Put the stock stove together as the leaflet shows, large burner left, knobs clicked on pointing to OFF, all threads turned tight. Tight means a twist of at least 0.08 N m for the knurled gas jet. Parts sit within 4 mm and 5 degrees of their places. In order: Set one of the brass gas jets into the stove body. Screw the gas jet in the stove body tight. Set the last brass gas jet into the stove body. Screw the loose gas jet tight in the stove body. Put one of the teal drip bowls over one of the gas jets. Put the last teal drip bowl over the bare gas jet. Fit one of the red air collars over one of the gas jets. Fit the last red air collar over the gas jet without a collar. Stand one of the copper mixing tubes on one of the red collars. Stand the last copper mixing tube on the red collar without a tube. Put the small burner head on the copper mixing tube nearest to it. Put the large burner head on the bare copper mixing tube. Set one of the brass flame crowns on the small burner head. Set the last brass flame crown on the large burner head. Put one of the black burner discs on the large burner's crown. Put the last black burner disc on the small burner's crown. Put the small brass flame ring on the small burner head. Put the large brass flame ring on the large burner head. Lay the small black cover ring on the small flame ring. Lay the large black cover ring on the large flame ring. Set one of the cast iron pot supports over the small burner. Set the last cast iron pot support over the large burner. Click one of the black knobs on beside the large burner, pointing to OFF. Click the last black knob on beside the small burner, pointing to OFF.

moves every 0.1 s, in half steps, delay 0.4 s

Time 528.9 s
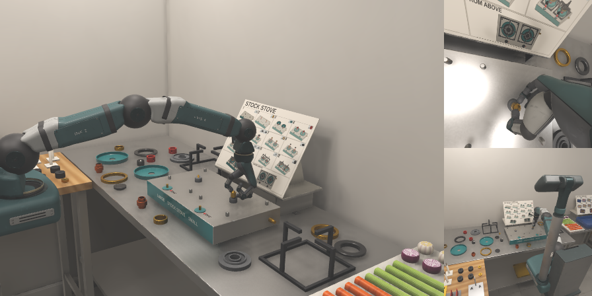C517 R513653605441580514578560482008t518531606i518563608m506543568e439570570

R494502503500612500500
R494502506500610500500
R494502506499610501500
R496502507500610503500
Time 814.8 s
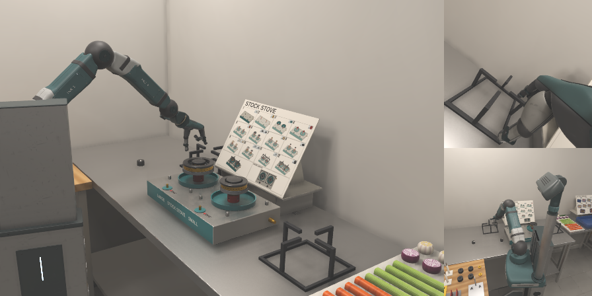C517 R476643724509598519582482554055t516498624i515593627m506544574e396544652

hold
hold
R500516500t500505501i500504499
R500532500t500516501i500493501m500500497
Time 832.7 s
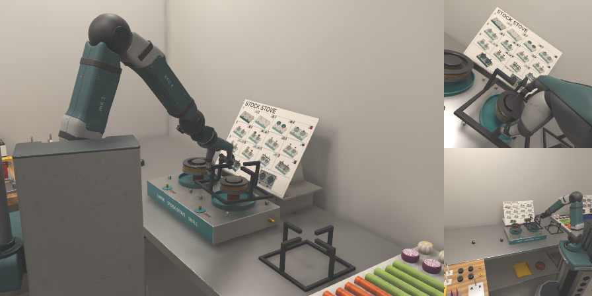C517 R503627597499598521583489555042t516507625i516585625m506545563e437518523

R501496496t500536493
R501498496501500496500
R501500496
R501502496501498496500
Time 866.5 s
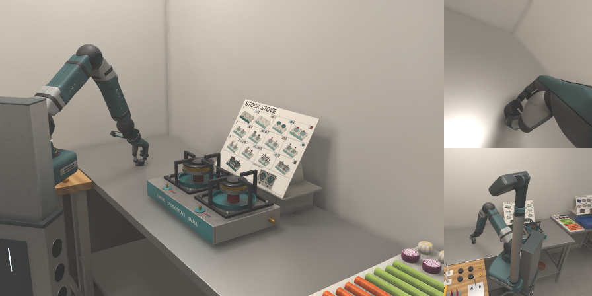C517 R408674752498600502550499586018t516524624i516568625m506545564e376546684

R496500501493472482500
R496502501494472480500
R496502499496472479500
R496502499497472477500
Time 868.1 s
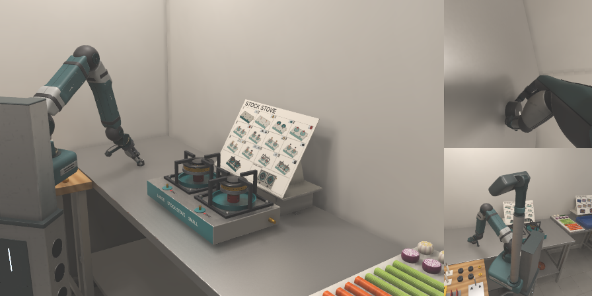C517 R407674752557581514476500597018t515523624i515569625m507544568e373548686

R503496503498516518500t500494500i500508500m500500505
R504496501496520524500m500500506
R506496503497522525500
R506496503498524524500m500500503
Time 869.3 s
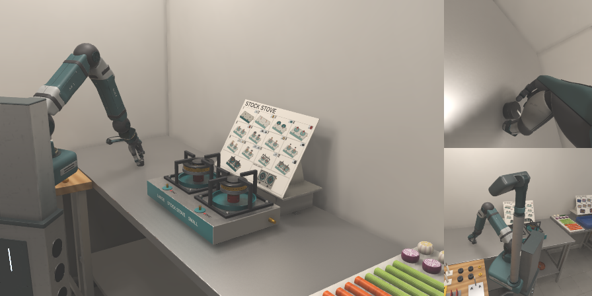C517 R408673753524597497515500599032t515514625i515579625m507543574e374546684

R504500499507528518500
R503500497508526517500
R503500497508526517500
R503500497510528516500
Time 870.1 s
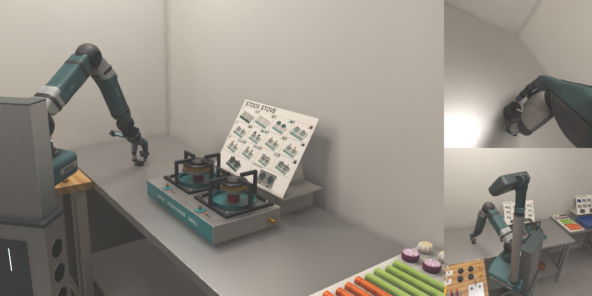C517 R408672753495600504554500584032t515514625i515579625m507543574e376546683

hold
hold
hold
R499500499499494496500t500505500i500495500
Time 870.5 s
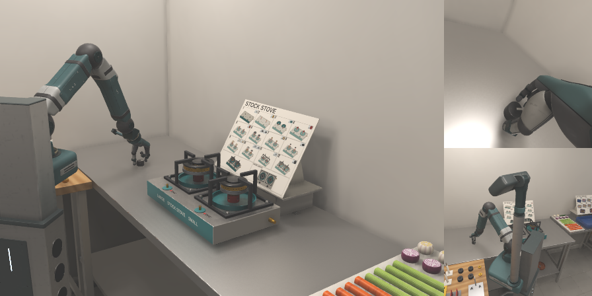C517 R408672752487599511566500575032t515514625i515579625m507543574e377546683

R499500499497490494500
R499502499497494497500t500505500i500495500
Rt500505500i500495500
R500502500t500504500i500495500
Rt500504500i500495500
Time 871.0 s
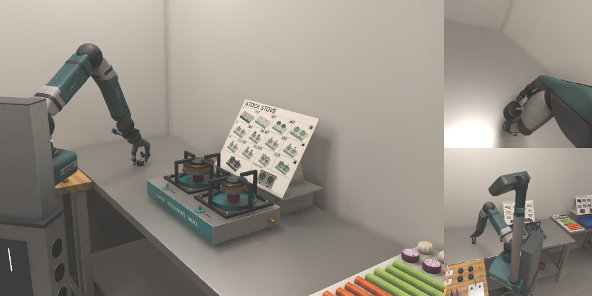C517 R408672752488599510564500577030t515516625i515577625m507543574e377546683

Rt500505500i500495500
Ri500494500
Rt500503499i500497499
R500500500500498500500t500506498i501493498m500500497
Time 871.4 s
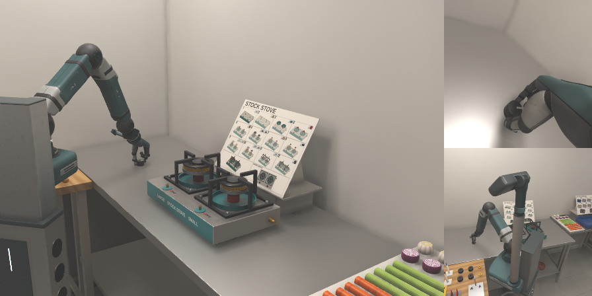C517 R408673752489599509563500577021t515521625i515571625m507543574e377546683

R500502500499496499500
R499506501496492496500t500508499i501493499m500500497
R499504501493484490500m500500497
R497502503492476486500m500500497
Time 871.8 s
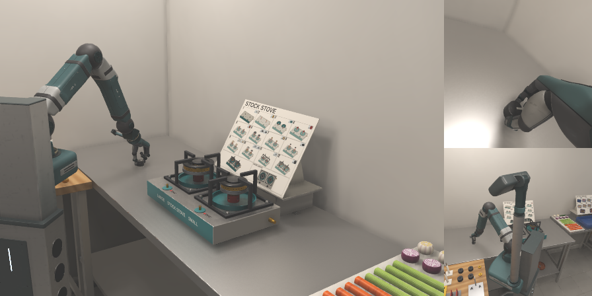C517 R408673752489599509563500578019t515523624i515569625m507544574e377546683

R497502503490474484500m500500497
R497502503492478486500t500505499i500495499
R497500500496488493500t500502500i500498500m500500501
R497498500t500499500i500501500m500500502
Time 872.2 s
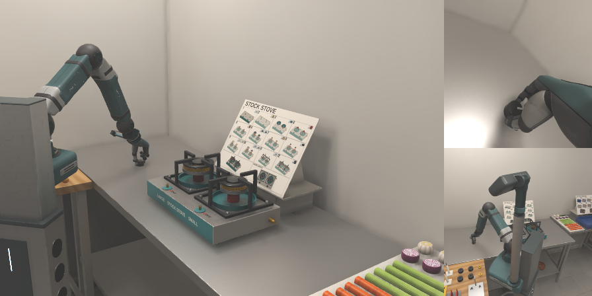C517 R408673752495600503554500584017t515524624i515568625m507544569e376546683

Rt500496500i500503500
R500498500t500495500i500505500
R501498499503510506500t500490500i500511500m500500502
R501498499506520511500t500493500i500508500m500500503
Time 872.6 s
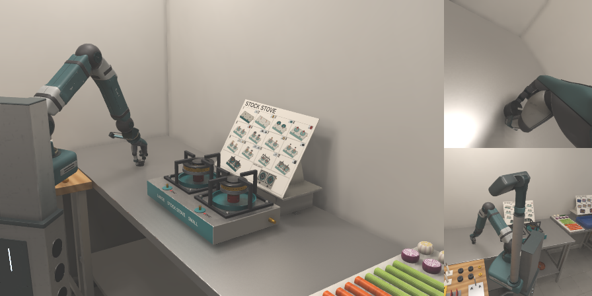C517 R408673752501600500545500589018t515523625i515569626m507543569e376546683

R504496499508524514500t500496500m500500503
R504496499511526514500m500500503
R503498497511524514500
R503500497508520511500
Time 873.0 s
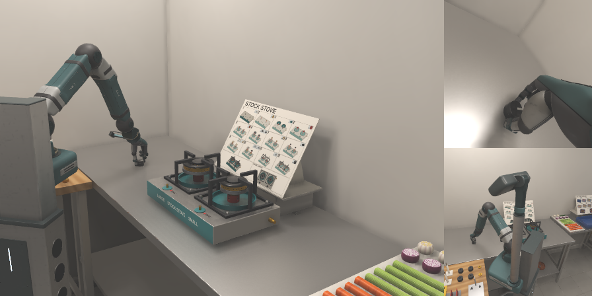C517 R408673752497600502551500586031t515515625i515578626m507543571e376546683

R501500499504512507500
hold
hold
R499500499t500506500i500495500
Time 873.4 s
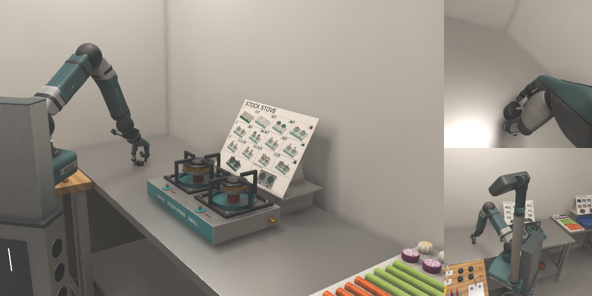C517 R408672752488599511565500576032t515514625i515579626m507543574e377545683

R499502496
R499504499i500494500
R500504500t500505500i500494500
Rt500504500i500494500
Rt500504500i500494500
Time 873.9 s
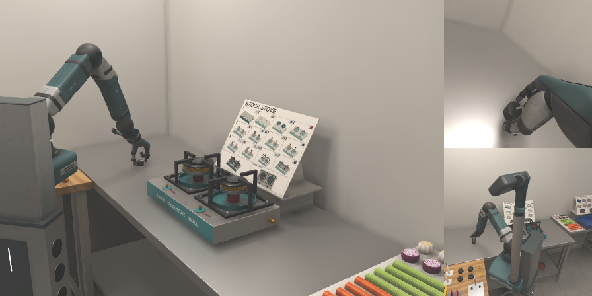C517 R408672752487598511567500575029t515516625i515577626m507543574e377545682

Rt500505500i500496500
Rt500505499i501494499
Rt501511497i502488497m500500497
Rt501516496i502483495
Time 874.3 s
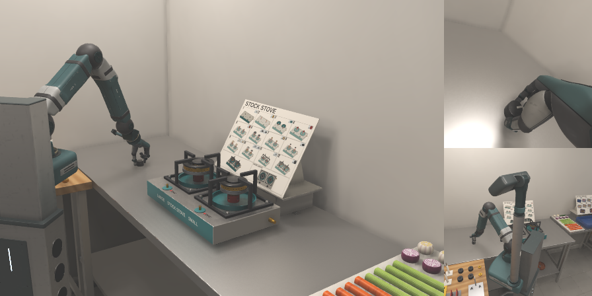C517 R408673752487598511567500575021t515522625i515571626m507543574e377546683

Rm500500497
Rt501517496i502483495m500500497
Ri502484496m500500497
Rm500500497
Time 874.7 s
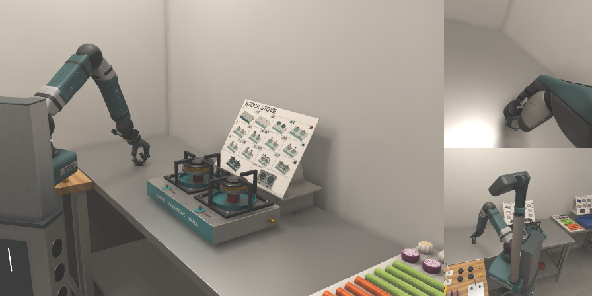C517 R408673752487599511567500575018t515523624i516569626m507544573e377546683

R500496500m500500497
R500480500
R500462497m500500497
R503450483500502500500
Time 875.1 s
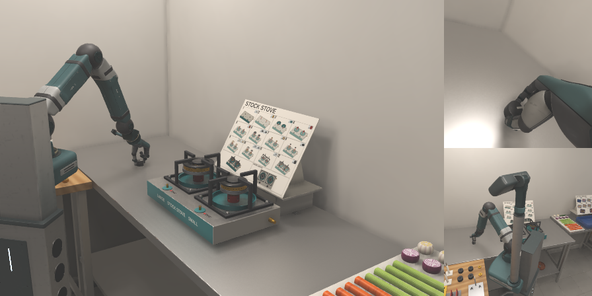C517 R408673752487599511567500575017t516523624i515568625m507544569e377546683

R509448466500504500500m500500497
R516458442500508500500
R522470420499510499500
R523478410499512499500t500516496m500501499
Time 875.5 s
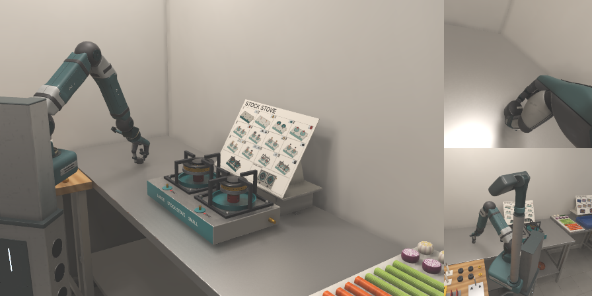C517 R408667751487599511567500575017t516523624i515568625m507544566e375541679

R525482405499514499500
R526486404497516500500
R528488405497516500500
R526490410497516500500
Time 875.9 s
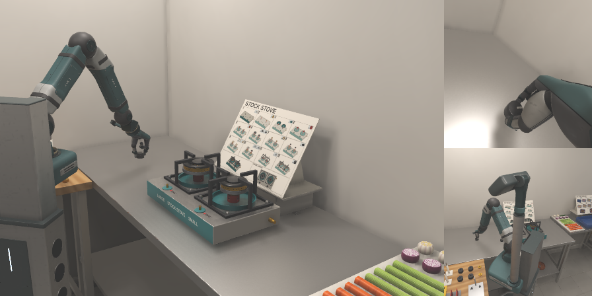C517 R412659737489599512571499570017t516523624i515568625m507544563e374532668

R525490417497516500500
R520492432499514499500
R516494451499510499500
R510498473
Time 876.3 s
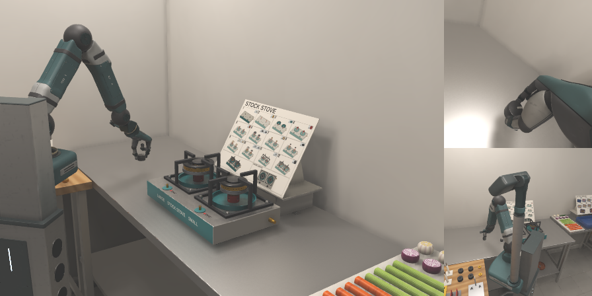C517 R417656717491599513579500561018t515524624i515568625m507545563e374526658

R504500490
R503500497
hold
hold
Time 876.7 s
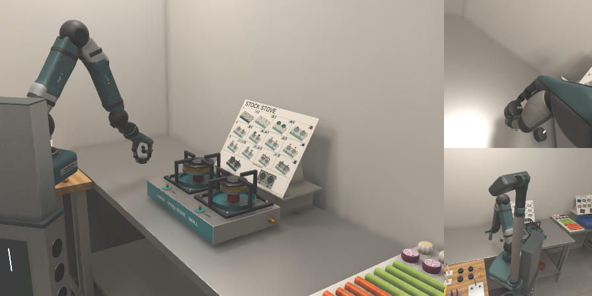C517 R420654704492599513584500554018t515524624i515568625m507545563e374524652

hold
B500500495
B500500481
B500500463
B500500448
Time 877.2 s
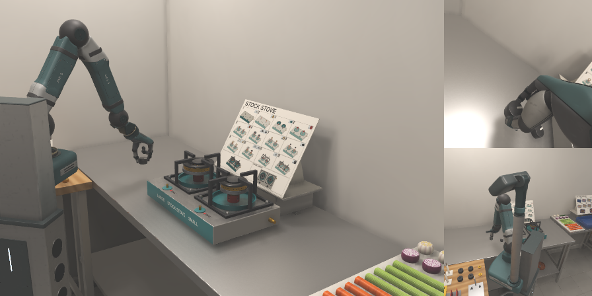C517 R420654704492599512584500554018t515524624i515568625m507545563e374524652

R501500499 B500500441
B500500441
B500500450
B500500464
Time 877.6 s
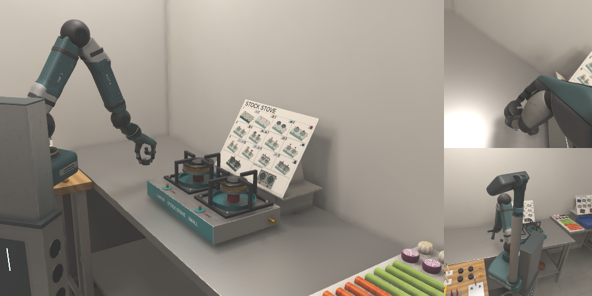C517 R427654697493599513588500547018t515524624i515568625m507545563e378524649

B500500482
R499500501
hold
hold
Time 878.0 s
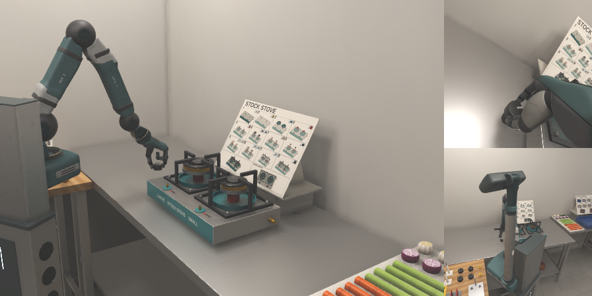C517 R441654682495599514595500532018t515524624i515568625m507545563e384524643

hold
R503478492500502500500t499516496i503483495
R506452480500504500500
R509434460500510500500
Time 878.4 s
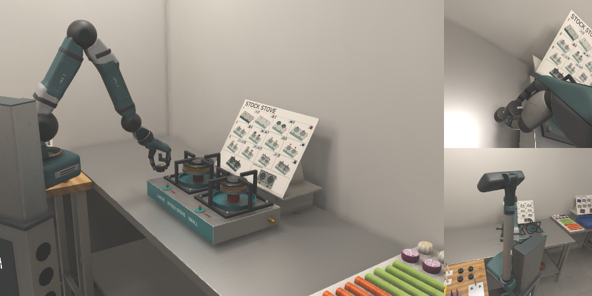C517 R442654681496599514595500530018t515524624i515568625m507545563e384524642

R515426441500514500500
R519424428499518499500
R520424421497518500500
R522426417497520500500
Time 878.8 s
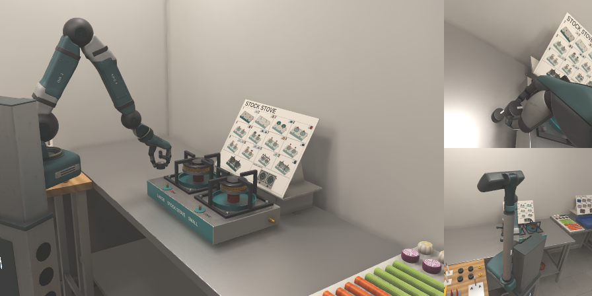C517 R443648678496599514596500528018t514524624i515568625m507545563e376519637

R523428415497522500500
R525432414497522500500
R525440411497522500500
R525474408497522500500
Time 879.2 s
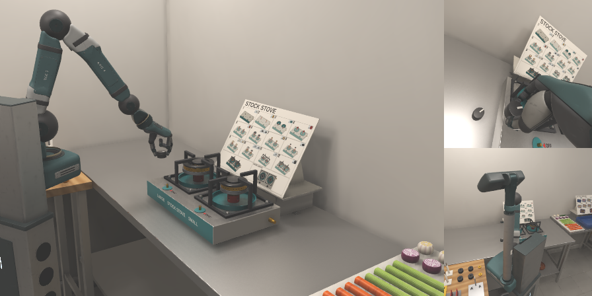C517 R446631663499599514599499515018t514524624i515568625m507545563e361515627

R523516412497520500500
R517560438497514500500
R510594465
R503606483499502499500
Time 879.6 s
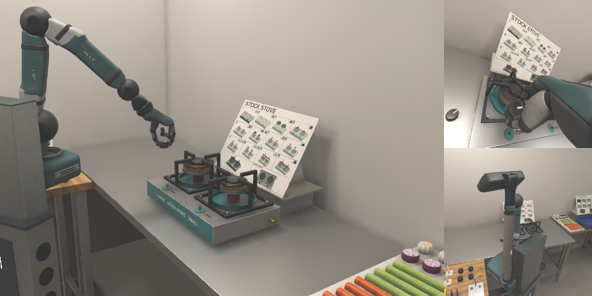C517 R451618645501599513600499498018t514524624i515568625m507545563e353514624

R501602493
R499582496t502516496
R500556497
R499528499500500500500
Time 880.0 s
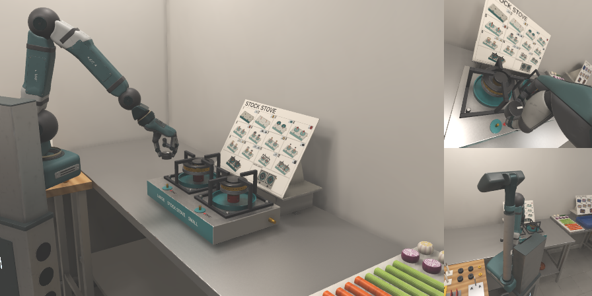C517 R454632635502599512600499490018t514523624i515568625m507545563e368516624

R499510499
hold
hold
R500506500
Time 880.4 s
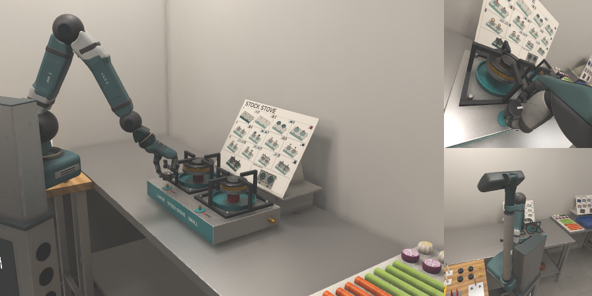C517 R455648634502599512599499490018t515523624i515568625m507545563e381520625

R500512500500500497500
R500514500
R500512500
R500510500
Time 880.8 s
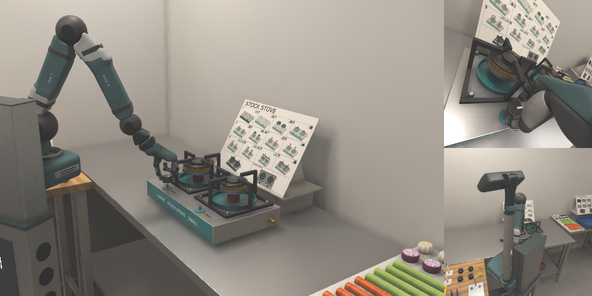C517 R454648634502599512599499490018t515523624i515568625m507545563e381520625

R500510500
R500510500
R500508500
R500504500
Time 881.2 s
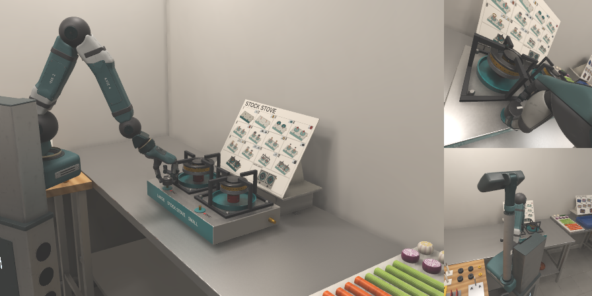C517 R454651634504599512599498490018t515523624i515568625m507545563e384521625

hold
hold
R499502499504506501500
R499504499508512503500t501513497i502488497
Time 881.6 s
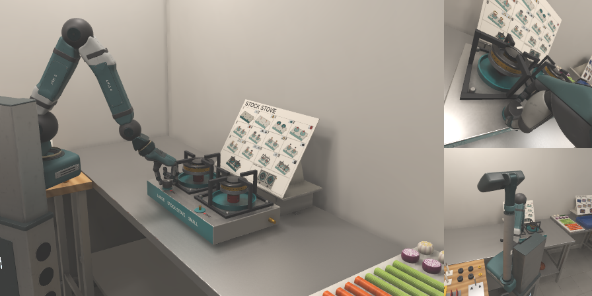C517 R454653634503599512599498490018t515523624i515568625m507545563e386522625

R499502499506508503500t500504499i500496499
Rt500499500i500501500
Rt500497500i500503500
Rt500495500i500504500
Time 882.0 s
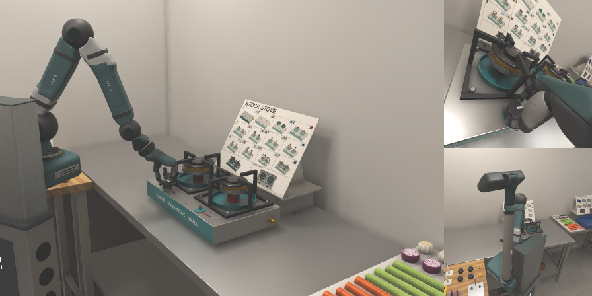C517 R454653634503599514599499487018t515523624i515568625m507545563e386522625

Rt500494500i500507500m500499505
Rt500496500m500498507
Rt500499500i500503500m499498508
Rm499500506
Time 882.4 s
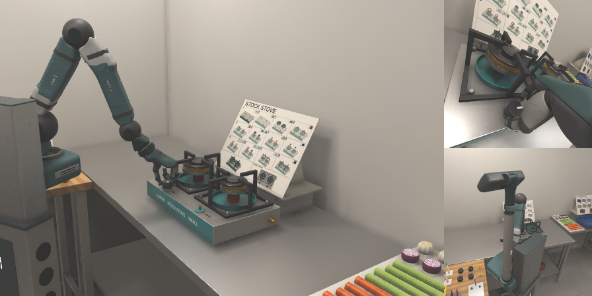C517 R454653634503599515599500484023t515520624i515571625m507545563e386522625

Rm499501504
R500498500m500501503
R500484500
R500468500497496500500
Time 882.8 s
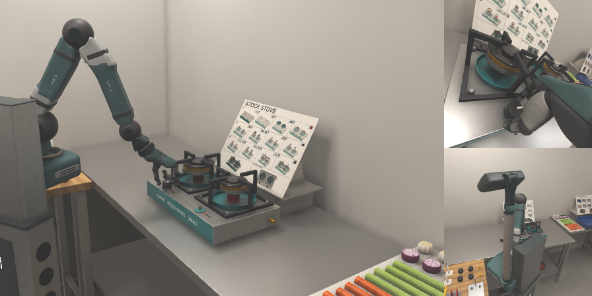C517 R454653634503599515599500485027t515517624i515577625m506542571e386522625

R494468500492488500500
R487476501487482501500
R477488503484478501500
R470498501484478501500
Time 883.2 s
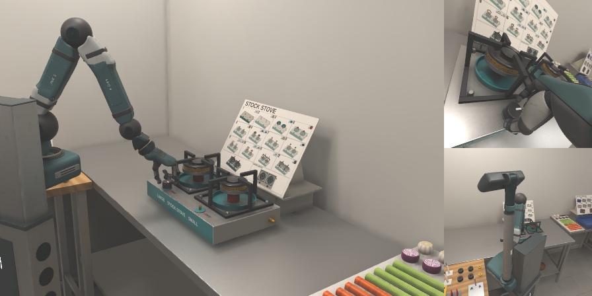C517 R454650634503599515599500486028t515517624i515576625m506543574e383521625

R473506501487482501500
R482514501492488500500
R492516500
R497516500499498501500
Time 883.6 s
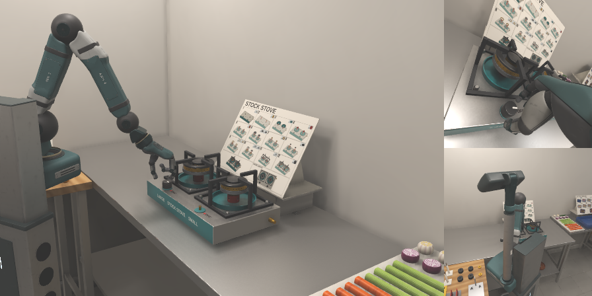C517 R449647633501600504600499501028t515517624i515576625m506543574e377518625

R497518500
R497524500
hold
R496520499i501500501
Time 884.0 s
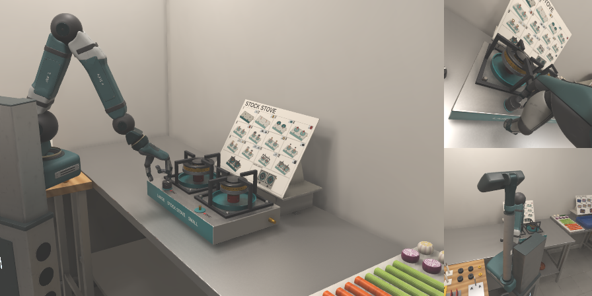C517 R447649633502600500600498507028t515517624i515577625m506543574e377519625

R497506500
R500492500
R514488500503506506500
R530490502508512503500
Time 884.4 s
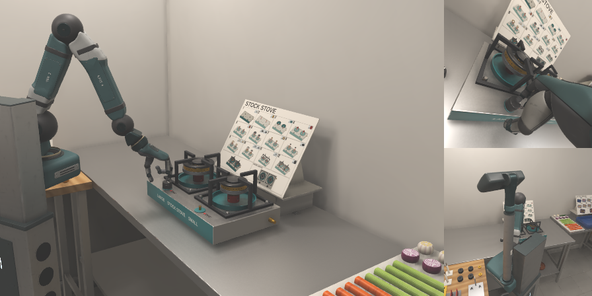C517 R447649633503600500600497507027t515517624i515576625m506543574e378519625

R534502500508512503500
R531514500507510501500
R517522500
R504528499501502499500t500505500i499495500
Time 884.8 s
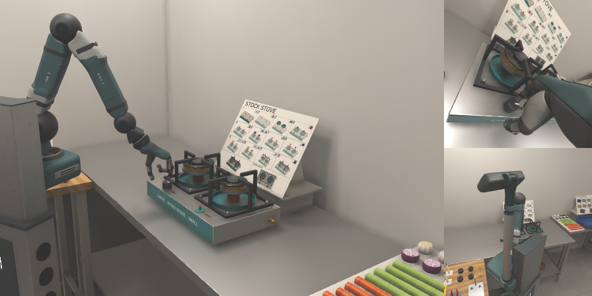C517 R450647634500600503600499503027t515517624i516576626m506543574e377519625

R500522500
R500512500i500494500
Rt500504500i500494500
Ri500494500
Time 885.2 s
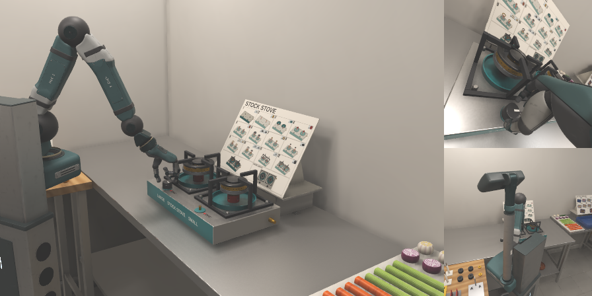C517 R454652634500600506600500498026t515518624i515575626m506543574e384522625

Rt500501500i500498500
Rt500504499i501493498
Rt501511498i502488497m500500497
Rt501515496i502483495
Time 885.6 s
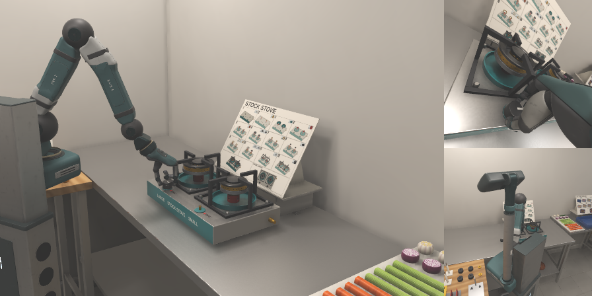C517 R454653634500600506600500498019t515522624i515569626m506543574e386522625

Rm500500497
Rt501516496i502483495m500500497
R500496500t501515497m500500497
R500494500m500500497
R500494500m500500497
hold
Rm500500497
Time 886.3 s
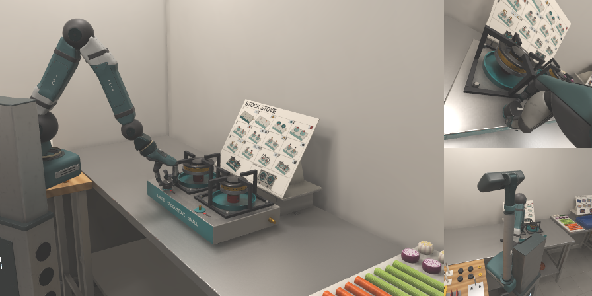C517 R454654634500600506600500498017t515524624i515568625m506544569e386522625

hold
Rt502512497i502488497
R499498499t500504499i500496499m500500501
R499500499t500499500i500501500
Rt500497500i500503500
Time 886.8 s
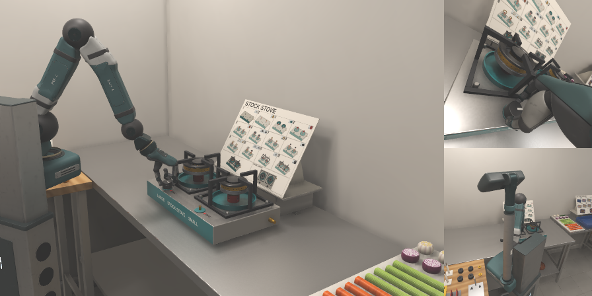C517 R454653634500600506600500498017t515523624i515568625m506544565e386522625

Rt500495500i500505500m500500501
Rt500493500i500508500m500500504
Rt500496500i500506500m500500506
R500500500506508500500t500499500i500503500m500500506
R499500499510514499500m500500504
R500500497513516499500
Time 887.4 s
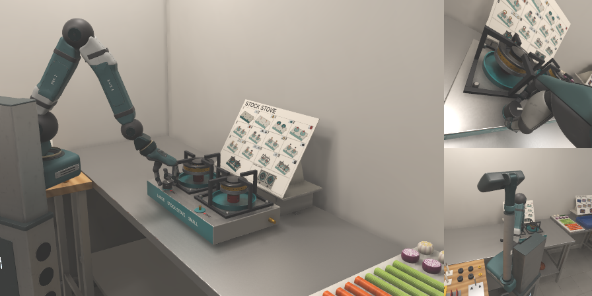C517 R454653634500600506600500498025t515518624i515573625m506543567e386522625

R500500497513518499500t500506500i500495500m500500502
R497502497513518499500t500505500
R497502497510516499500i500495500
R499500499507508499500t500504500i500494500
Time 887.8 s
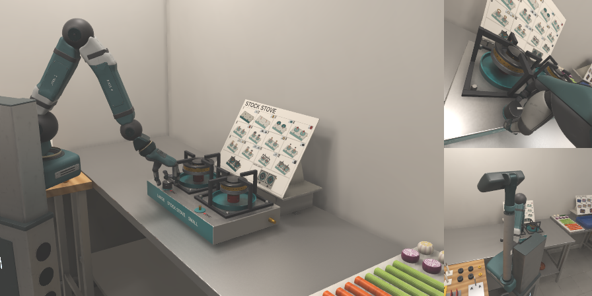C517 R454653634502599512599499489028t515517624i515577625m506543573e386522625

hold
R500500500500500500500t500504500i500499500
Rt501505499i501493498m500500499
Rt502512497i502486496m500500497
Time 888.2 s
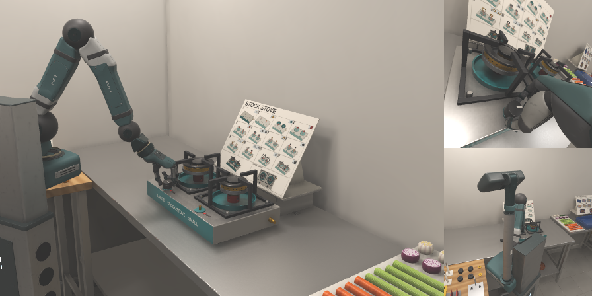C517 R454653634504598519598500479020t515522624i515571626m506543574e386522625

Rt502517495i503480494
Rm500500497
Rt502517496m500500497
Rm500500497
Rm500500497
R500498500496494501500
R501498501490488501500m500500497
R501498501490486501500
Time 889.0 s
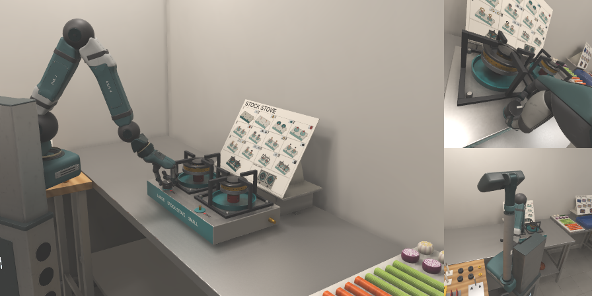C517 R454654634504598519598500479017t515524624i516569625m507543569e387523625

R500498503490486501500
R500498503490484501500i502482495m500500497
R500498503490486501500
R500498503494492500500
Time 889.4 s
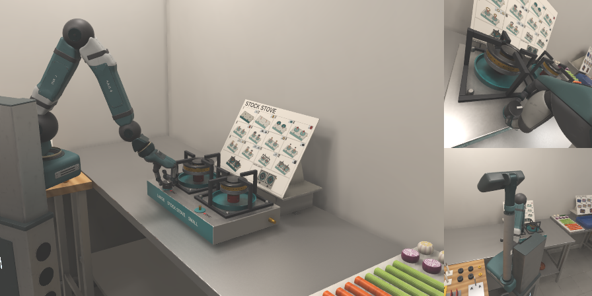C517 R454654634502599514599500486017t516524624i516569625m507543566e386522625

Rt498517495m500501499
R500498500503502500500
R500498500506506500500
R500498500506508500500
